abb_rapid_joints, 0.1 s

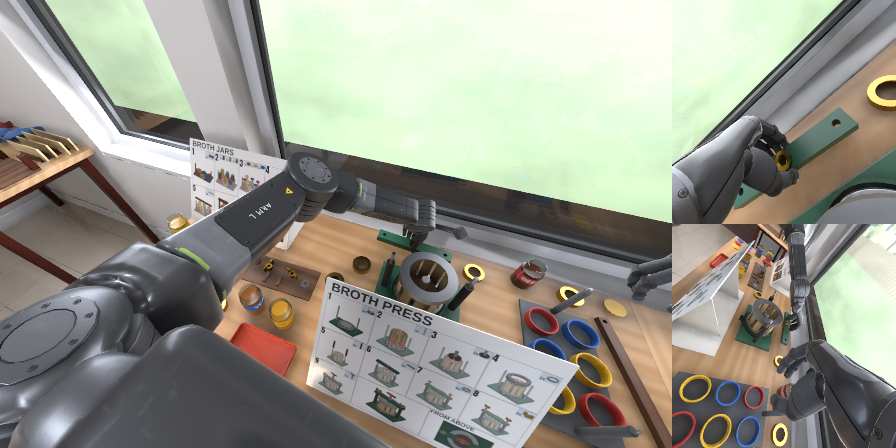R joints 103 65 -107 77 132 -73 -74, 474 -375 292, 0 0 -100, 21 98 0, 31, tips 15 23 124, 23 69 125, 7 70 125, -10 40 66, -21 39 59. L joints 80 6 -116 57 63 -47 72, 596 21 62, -11 0 -99, -99 1 11, 30, tips 17 -25 124, 21 -70 126, 4 -70 126, -12 -69 122, -28 -66 109. Torso joints 377. Base. Head 27 48. Camera 66 33 687, 59 31 -75, 46 -89 0
T_ROB_R: MoveAbsJ [103.2,65.4,-107.0,76.6,132.0,-73.5,-74.0], vmax, fine, tool0;
T_ROB_R: g_MoveTo 31.2;
T_ROB_R: Set_thumb [14.7,23.5,124.0];
T_ROB_R: Set_index [23.5,69.4,125.2];
T_ROB_R: Set_middle [6.7,70.0,124.8];
T_ROB_R: Set_ring [-9.8,40.3,65.8];
T_ROB_R: Set_little [-21.4,38.9,59.4];
T_ROB_L: MoveAbsJ [79.9,5.7,-116.4,57.2,62.9,-46.6,72.1], vmax, fine, tool0;
T_ROB_L: g_MoveTo 30.2;
T_ROB_L: Set_thumb [17.1,-24.7,124.3];
T_ROB_L: Set_index [21.3,-70.0,125.6];
T_ROB_L: Set_middle [4.3,-69.7,125.5];
T_ROB_L: Set_ring [-12.3,-68.7,121.7];
T_ROB_L: Set_little [-27.7,-66.0,109.3];
Set_torso [376.7];
Set_base [0.0,0.0,0.0];
Set_head [27.2,48.1];

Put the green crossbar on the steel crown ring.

T_ROB_R: MoveAbsJ [103.1,65.5,-107.0,76.7,132.0,-73.5,-74.0], vmax, fine, tool0;
T_ROB_R: g_MoveTo 30.7;
T_ROB_R: Set_thumb [14.9,23.5,123.9];
T_ROB_R: Set_index [23.4,69.1,125.3];
T_ROB_R: Set_little [-20.9,38.9,59.2];
T_ROB_L: MoveAbsJ [86.3,9.1,-113.0,64.9,65.4,-52.7,71.1], vmax, fine, tool0;
T_ROB_L: g_MoveTo 15.2;
T_ROB_L: Set_thumb [17.9,-58.8,111.3];
T_ROB_L: Set_index [20.6,-49.4,119.5];
T_ROB_L: Set_middle [4.7,-58.1,121.6];
T_ROB_L: Set_ring [-12.4,-64.2,120.9];
T_ROB_L: Set_little [-27.6,-65.9,109.2];
Set_base [0.0,0.1,0.0];
